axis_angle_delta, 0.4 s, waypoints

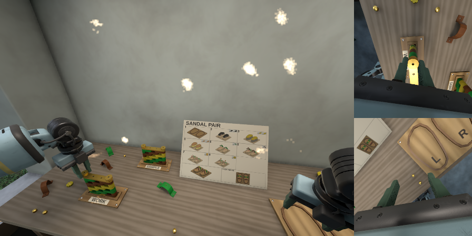R 425 -299 180, 23 -13 -96, -52 -85 -1, 66. L 473 455 135, 0 0 -100, 96 -29 0, 23. Base. Camera 193 15 551, 89 15 -43, 16 -99 0

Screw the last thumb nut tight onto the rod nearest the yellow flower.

right position: 0.0 0.0 0.0
left position: 0.0 0.0 0.0; rotation: 0.00 0.00 -1.00 51.5; gripper: 0.0
base: 0.0 0.0 0.0
